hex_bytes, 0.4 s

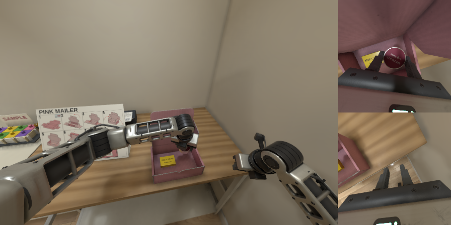R 289 446 246, 5 93 37, 99 0 -13, 30. L 76 459 360, 11 95 29, 94 0 -34, 56. Base. Camera 574, 0 57 82, 100 0 0

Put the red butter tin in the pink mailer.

800800800800800800BA47C37FE9DC800800800941800800800
